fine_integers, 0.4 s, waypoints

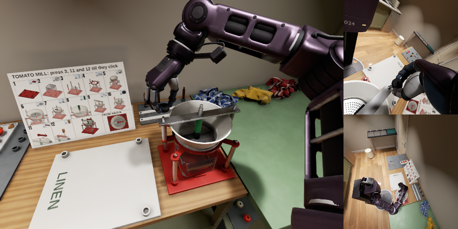R 437 -76 291, 0 0 -100, -26 97 0, 20, tips 12 22 104, 20 55 105, 5 53 105, -9 36 47, -18 35 43. Base. Head -14 41. Camera 133 -22 530, 73 -18 -66, -24 -97 0
43689,-7650,29054,4130,-31106,42,1964,1213,2168,10429,1950,5453,10517,496,5329,10539,-881,3597,4676,-1842,3538,4298,0,0,0,-2437,7152

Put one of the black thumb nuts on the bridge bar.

43902,-7450,27768,4127,-31107,36,422,1284,3861,9934,1820,4519,10217,481,4584,10230,-897,3614,4641,-1777,3454,4365,0,-17,-1,-2431,7151
